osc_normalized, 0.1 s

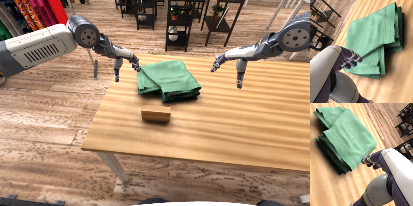R 516 -302 213, 0 0 -100, 87 50 0, 96, tips 15 -12 123, 21 104 125, 4 106 125, -13 107 121, -28 104 103. L 598 77 183, 0 0 -100, -63 78 0, 88, tips 15 5 124, 21 -99 126, 3 -98 126, -13 -99 121, -28 -98 105. Base. Head -4 50. Camera 127 -5 544, 64 -4 -77, -7 -100 0

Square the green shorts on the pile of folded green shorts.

[0.000, 0.000, 0.000, 0.000, 0.000, 0.000, -0.99, 0.000, 0.000, 0.000, 0.000, 0.000, 0.000, 0.000, 0.000, 0.000, 0.000, 0.000, 0.000, 0.000, 0.000, 0.000, -0.028, -0.004, 0.030, 0.000, 0.001, 0.060, -0.96, 0.000, 0.000, 0.000, 0.000, 0.000, 0.000, 0.000, 0.000, 0.000, 0.000, 0.000, 0.000, 0.000, 0.000, 0.000, 0.000, 0.000, 0.000, 0.000, 0.000]
